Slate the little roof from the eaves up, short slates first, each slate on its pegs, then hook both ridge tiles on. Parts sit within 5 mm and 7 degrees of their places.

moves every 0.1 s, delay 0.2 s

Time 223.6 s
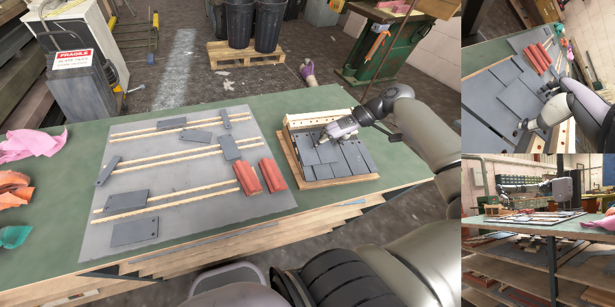C553 R578610342497599513401500485045t513500604i512578605m506536557r492534551e603570270 E486553

R499495498
R499492498m500500502
R497486497
R493480496
R482475497499499500500
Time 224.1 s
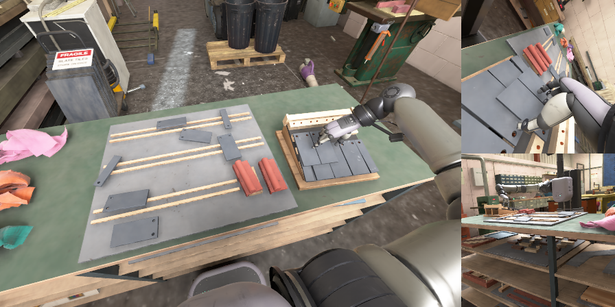C553 R578609342498599513401500485045t513500604i512578605m506536561r492534555e603571270 E486553

R469475499498498500500
R454480503497496499500
R444489506497496499500
R438498509497496499500
R436505510497496500500
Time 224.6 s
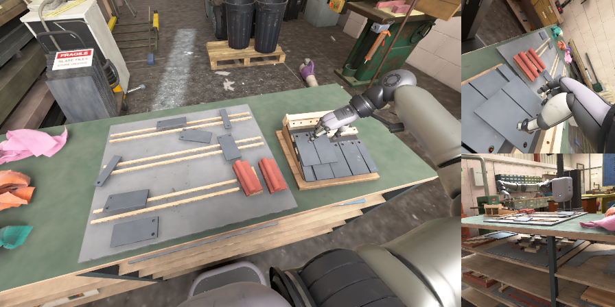C553 R569600342497599512401500483045t513500604i512578605m506536562r492534555e602566271 E486553

R435509511e477474530
R435511512498497500500e473478532
R435513512498497500500
R435514512498497500500
R436515512498497500500
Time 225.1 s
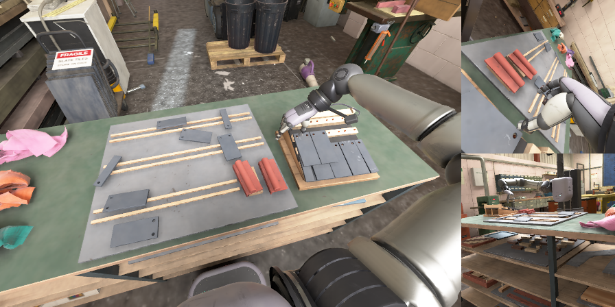C553 R544602346498600507402500478045t513500604i512578605m506536562r492534555e593553282 E486553

R437516512498497500500
R437518513497497500500
R438519512497496500500
R444520511497496500500
R453520509498496500500
